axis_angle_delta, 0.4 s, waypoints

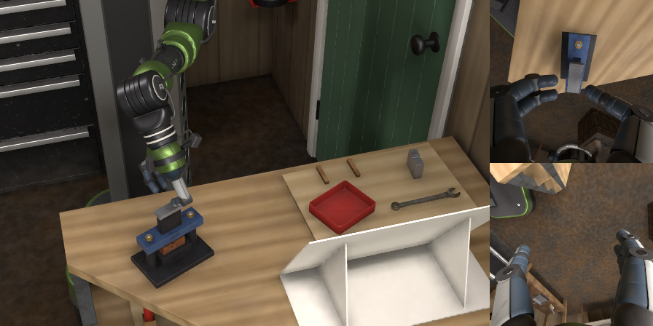R 661 -198 184, 0 0 -100, 100 0 0, 126, tips 0 -75 146, 12 74 147, -12 74 147. L 573 203 179, -5 -5 -100, 72 69 -7, 35, tips 0 27 130, 12 -26 131, -12 -26 131. Base. Camera 1667 448 1285, -74 -6 -67, -8 100 0

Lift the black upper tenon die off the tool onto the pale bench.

left position: 0.5 0.0 -3.0; thumb: 0.0 0.0 -0.1; index: 0.0 0.0 0.0; middle: 0.0 0.0 0.0
base: 0.0 0.0 0.0
